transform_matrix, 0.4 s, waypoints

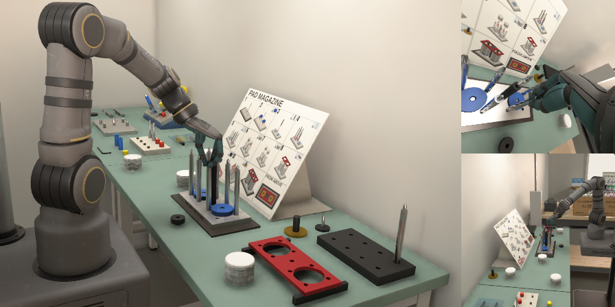R 401 148 997, 0 0 -100, 79 -61 1, 0, tips 12 32 104, 20 45 106, 5 45 105. Base. Camera -48 -817 1340, 45 85 -29, 89 -46 3
matrix: 0.611 0.791 0.004 0.401 0.791 -0.611 -0.004 0.148 -0.001 0.005 -1.000 0.997; gripper: 0.000; thumb: 0.012 0.032 0.104; index: 0.020 0.045 0.106; middle: 0.005 0.045 0.105
base: 0.000 0.000 0.000

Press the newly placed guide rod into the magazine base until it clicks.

matrix: 0.611 0.791 0.003 0.401 0.791 -0.611 -0.004 0.147 -0.001 0.004 -1.000 0.986; thumb: 0.013 0.040 0.101; index: 0.019 0.042 0.103; middle: 0.005 0.041 0.103
